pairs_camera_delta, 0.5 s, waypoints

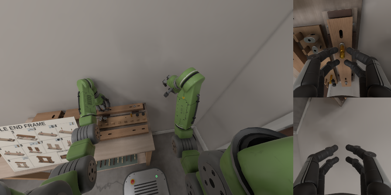R 145 -77 612, -6 -6 100, -72 -69 -9, 18, tips 18 -17 146, 18 17 146, -18 17 147, -18 -17 147. L -323 83 789, 20 63 75, -5 -75 65, 20, tips 19 18 146, 18 -18 146, -18 -13 145, -18 13 145. Base. Camera 1585, 0 -66 -75

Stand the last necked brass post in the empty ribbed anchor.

R: position x=-35 y=+7 z=+8 rotation rx=-2.3 ry=-5.3 rz=-13.1 grip=+1 thumb thumb_x=+0 thumb_y=+1 thumb_z=+1 index index_x=+0 index_y=+0 index_z=+1 middle middle_x=+0 middle_y=+0 middle_z=+0 ring ring_x=+0 ring_y=+0 ring_z=+0 | L: position x=+0 y=-11 z=-12 rotation rx=+0.0 ry=+0.0 rz=+0.0 grip=+1 thumb thumb_x=+0 thumb_y=+2 thumb_z=+0 index index_x=+0 index_y=-1 index_z=+1 middle middle_x=+0 middle_y=-4 middle_z=+1 ring ring_x=+0 ring_y=+4 ring_z=+1 | base forward=+0 left=+0 turn_left=+0.0
